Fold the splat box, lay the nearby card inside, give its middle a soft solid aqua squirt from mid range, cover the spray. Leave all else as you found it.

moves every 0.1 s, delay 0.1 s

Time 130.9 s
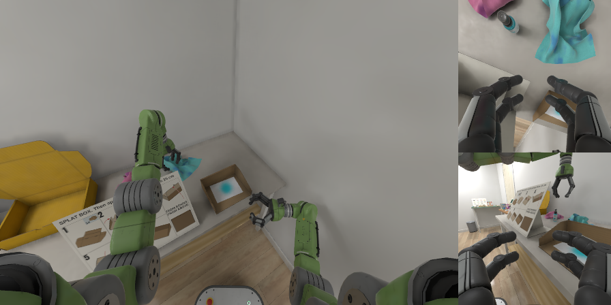C545 R523667329400500506506500600053t518466634i518534634m482534634r482466634e557646256 L426644377500600500559500581039t519528647i518473646m482473646r482527646e439596302

done
